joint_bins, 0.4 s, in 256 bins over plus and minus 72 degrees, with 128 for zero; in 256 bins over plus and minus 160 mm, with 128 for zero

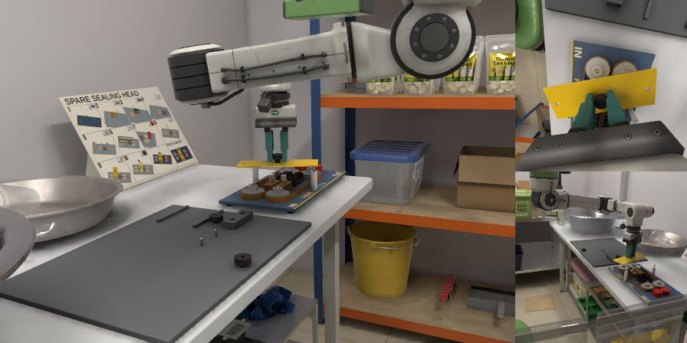R joints -17 84 88 99 -84 -93 -12, 710 -258 114, 0 0 -100, 94 34 0, 23. Torso joints 315. Base. Camera 206 779 348, 46 -86 -23, -88 -47 -4

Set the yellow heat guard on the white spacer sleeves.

147 129 127 106 128 129 162 36 128 128 128 128
